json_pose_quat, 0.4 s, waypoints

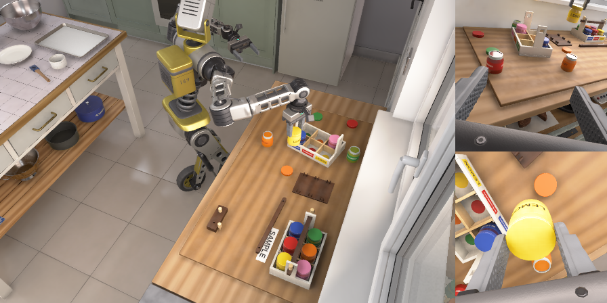R 177 -570 233, 0 0 -100, -99 -12 0, 50. L 335 7 204, 3 -99 -17, -100 -3 0, 90. Base. Camera -582 -1406 1328, 32 59 -74, 86 -51 -4
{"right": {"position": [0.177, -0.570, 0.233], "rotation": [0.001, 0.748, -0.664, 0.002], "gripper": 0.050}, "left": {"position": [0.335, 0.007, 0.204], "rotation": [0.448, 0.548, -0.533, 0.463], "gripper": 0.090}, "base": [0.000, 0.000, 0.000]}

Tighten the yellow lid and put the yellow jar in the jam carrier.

{"right": {"position": [0.226, -0.484, 0.233], "rotation": [-0.002, 0.925, -0.379, 0.001], "gripper": 0.040}, "left": {"position": [0.336, 0.006, 0.204], "gripper": 0.091}}
